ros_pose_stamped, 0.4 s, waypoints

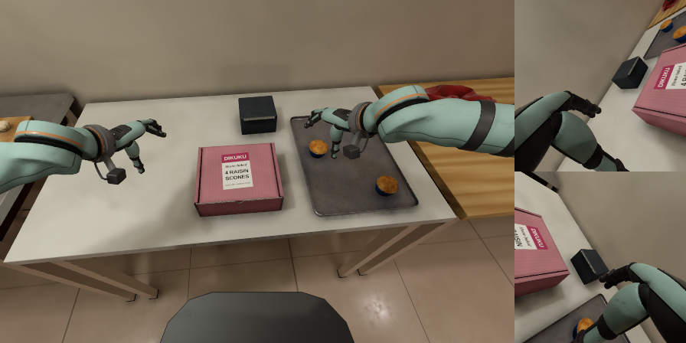R 487 -153 175, 15 9 -98, 85 49 17, 81, tips 13 -11 103, 20 89 104, 6 89 106. L 452 241 174, 24 -9 -97, -91 33 -26, 81, tips 13 11 103, 17 -86 105, 4 -90 105. Base. Head 0 50. Camera 105 0 571, 59 0 -81, 0 -100 0
right_pose: {position: {x: 0.4872, y: -0.1526, z: 0.1748}, orientation: {x: 0.498, y: 0.863, z: 0.075, w: 0.043}}
right_gripper: {position: 0.0806}
right_thumb: {thumb_x: 0.0130, thumb_y: -0.0107, thumb_z: 0.1032}
right_index: {index_x: 0.0202, index_y: 0.0892, index_z: 0.1043}
right_middle: {middle_x: 0.0056, middle_y: 0.0892, middle_z: 0.1055}
left_pose: {position: {x: 0.4524, y: 0.2410, z: 0.1738}, orientation: {x: -0.571, y: 0.811, z: -0.106, w: 0.073}}
left_gripper: {position: 0.0806}
left_thumb: {thumb_x: 0.0126, thumb_y: 0.0107, thumb_z: 0.1031}
left_index: {index_x: 0.0174, index_y: -0.0859, index_z: 0.1053}
left_middle: {middle_x: 0.0038, middle_y: -0.0898, middle_z: 0.1054}
base: {forward: 0.0000, left: 0.0000, turn_left: 0.000}
head: {pan: -0.001, tilt: 0.873}

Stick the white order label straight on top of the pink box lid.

finished: true
